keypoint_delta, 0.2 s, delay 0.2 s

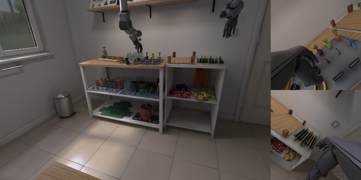R 730 76 1250, 0 100 0, 39 0 92, 96, tips 15 -12 123, 26 105 124, 5 106 125, -16 106 122, -40 102 103. L 36 221 1711, 2 100 4, -48 4 -88, 42, tips 15 -18 125, 23 -74 126, 5 -75 125, -11 -40 67, -27 -37 60. Base. Camera 1206, -2 37 93, 100 6 0

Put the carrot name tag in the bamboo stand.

R500500500 L521540464510499519496499488t500492500i499509500m500509500r500501500l500500500 B500500500
